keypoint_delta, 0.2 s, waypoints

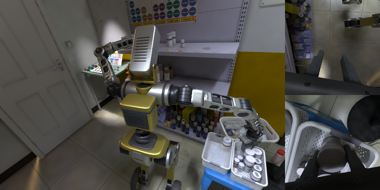R 614 946 605, 0 100 0, 100 0 7, 51. L -49 375 1000, 0 100 0, -72 0 -70, 39. Base. Camera 1448, -8 53 84, 99 15 0

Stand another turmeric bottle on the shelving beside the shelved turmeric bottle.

R500498500510500501490500499 B500500500
